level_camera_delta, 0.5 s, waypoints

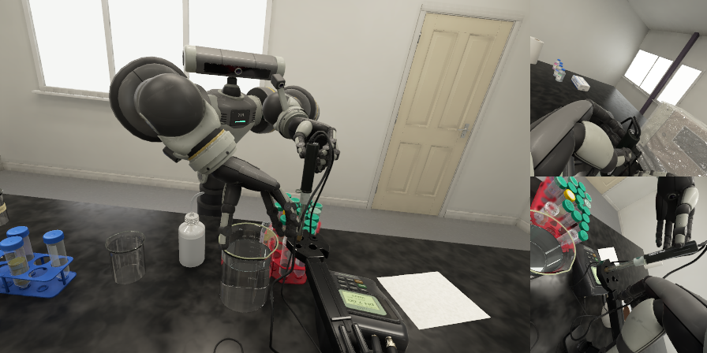R 9 215 315, 20 91 -38, 89 0 46, 80, tips 13 -8 104, 17 83 106, 3 86 106, -10 86 102, -24 85 87. L 86 114 400, -25 30 -92, -96 2 27, 11, tips 12 -28 104, 17 -52 105, 2 -51 105, -10 -47 102, -23 -49 92. Camera 475, 4 37 93, 100 -10 0

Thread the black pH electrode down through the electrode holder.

R500500500500500500501t500500501i500504499m500500500r500500500l501501499 L500502500500500500489t502485495i500510496m501504498r499501499l500500500
